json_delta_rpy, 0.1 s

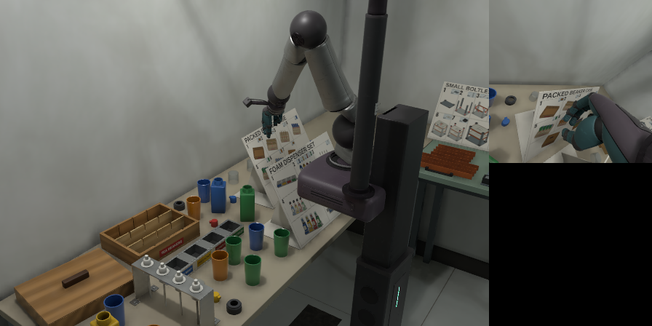R 445 -83 308, 7 -9 -99, 72 -68 11, 11, tips 15 34 124, 24 60 125, 7 60 126, -10 40 66, -22 39 59. Base. Camera -637 1313 1026, 59 -69 -43, -76 -65 0

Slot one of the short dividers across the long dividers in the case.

{"arm": {"position": {"x": -5.5, "y": -23.3, "z": -0.7}, "rotation": {"roll": 0.0, "pitch": 0.0, "yaw": -2.3}}}
